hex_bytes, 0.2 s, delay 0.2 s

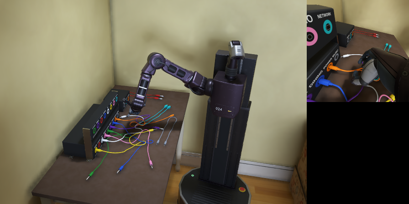R -142 969 1584, -49 86 12, 34 6 94, 14, tips 14 21 91, 14 58 91, 5 36 62, -8 34 55, -18 33 50. Base. Camera 1054, 1 48 88, 100 -1 0

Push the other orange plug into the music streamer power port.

7F98057F8800800800D4C800800800800800800800800800800800800800800800800800800
